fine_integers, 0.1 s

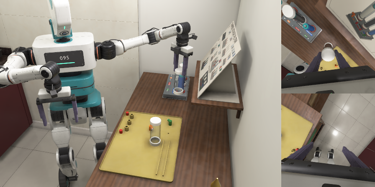R 508 -15 253, 0 0 -100, 0 -100 0, 128. L 195 644 284, -1 -1 -100, 88 47 -1, 56. Base. Camera 1506 192 985, -84 14 -53, 17 99 -1
50805,-1463,25325,-31412,6,-22,12800,19511,64373,28428,-16090,-26965,132,5622,0,0,0

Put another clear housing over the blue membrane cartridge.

50803,-1504,25228,-31416,11,-8,12800,15182,66478,30828,-13994,-27979,132,4587,3,0,-4
